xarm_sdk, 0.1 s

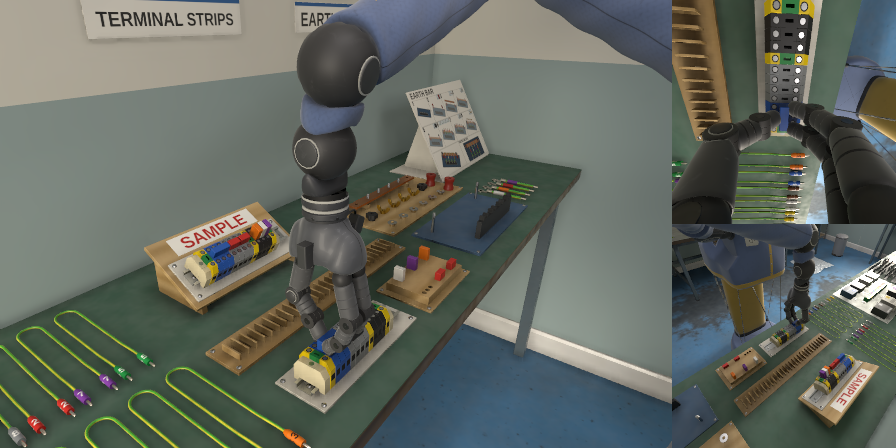R 557 -78 68, -4 2 -100, -100 -8 4, 6, tips 0 -15 176, 15 14 178, -15 14 178. Camera 203 308 473, 60 -68 -41, -75 -66 1
arm.set_servo_cartesian([556.8, -78.1, 68.0, 178.0, 1.2, -85.4])
arm.set_gripper_position(36)
arm.move_thumb(0.0, -15.0, 175.9)
arm.move_index(15.2, 13.8, 178.4)
arm.move_middle(-15.2, 14.2, 177.6)

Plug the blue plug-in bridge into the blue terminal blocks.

arm.set_servo_cartesian([556.6, -78.5, 65.0, 177.8, 1.2, -85.4])
arm.set_gripper_position(35)
arm.move_thumb(0.0, -16.0, 176.5)
arm.move_index(15.2, 14.8, 178.9)
arm.move_middle(-15.2, 14.7, 178.1)
